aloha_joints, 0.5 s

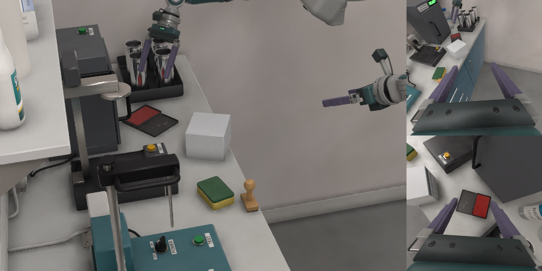R joints -25 30 52 80 68 -65 122, 219 -512 1068, 59 0 -80, 3 -100 2, 80. L joints 29 40 -35 82 107 -89 85, 278 99 1171, -30 -81 -50, -93 37 -6, 80. Torso joints 847. Camera 1671 593 2004, -71 -46 -54, -52 85 -3
[0.500, 0.697, -0.606, 1.431, 1.872, -1.560, 1.488, 1.00, -0.438, 0.523, 0.902, 1.402, 1.180, -1.137, 2.121, 1.00, 0.847]

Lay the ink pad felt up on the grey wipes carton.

[0.501, 0.697, -0.607, 1.430, 1.872, -1.561, 1.488, 1.00, -0.288, 0.621, 0.834, 1.165, 1.070, -1.077, 2.242, 1.00, 0.847]
